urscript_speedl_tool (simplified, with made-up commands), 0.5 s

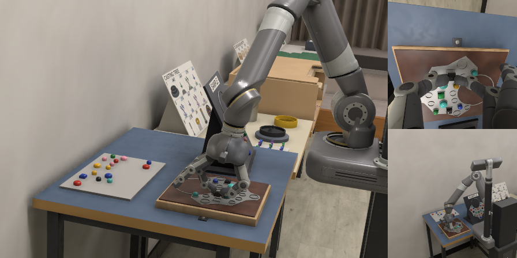R 113 633 1502, -14 99 4, -95 -14 27, 10, tips 0 -19 158, 30 110 168, 0 14 161, -30 112 167. Camera 1525, 2 29 96, 100 -8 0

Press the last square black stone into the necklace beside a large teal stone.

speedl(in_tool([0.001, -0.005, 0.013, -0.01, 0.00, -0.02]), a=5)
rq_move(255)
set_thumb([0.000, 0.005, -0.003])
set_index([0.000, 0.000, 0.000])
set_middle([0.000, -0.009, -0.006])
set_ring([0.000, 0.000, 0.000])
